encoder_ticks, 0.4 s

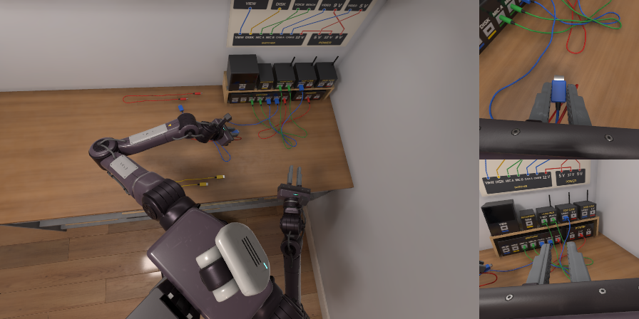R joints 2 30 -34 135 1 -35 25, 487 2 261, 83 56 -8, 56 -83 1, 20. L joints -23 67 16 126 -46 -24 82, 489 308 117, 68 -20 -70, -28 -96 0, 19. Torso joints 641. Base. Camera 65 52 1149, 32 14 -94, 68 -72 12
2068,2386,1664,3584,2058,1654,2330,20,1788,2812,2226,3479,1520,1772,2986,19,641,0,0,2048

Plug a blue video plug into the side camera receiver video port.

2069,2389,1669,3582,2053,1658,2338,20,1799,2817,2214,3479,1522,1767,2989,0,641,57,-44,2010
